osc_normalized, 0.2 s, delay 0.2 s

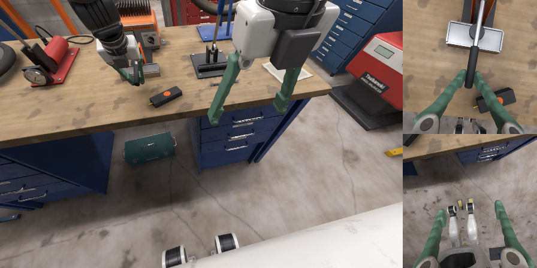R 408 -145 1042, 0 0 -100, 0 -100 0, 124. L 746 120 916, 34 0 -94, 0 -100 0, 18. Camera 234 -15 1254, 54 -12 -83, -21 -98 0

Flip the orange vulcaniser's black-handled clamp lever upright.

[0.000, 0.000, 0.000, 0.000, 0.000, 0.000, -1.00, -0.005, 0.002, 0.122, 0.001, -0.035, 0.002, 1.00]
